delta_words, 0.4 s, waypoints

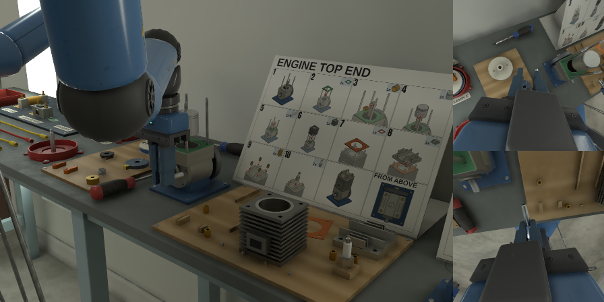R -114 332 851, 0 100 0, 76 0 -65, 9. L -199 225 1154, 65 74 15, 23 0 -97, 24. Base. Camera 415, 0 31 95, 100 0 0

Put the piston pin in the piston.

R left 27 up 63 away 78 cw 1 close 9 L right 0 B500500500
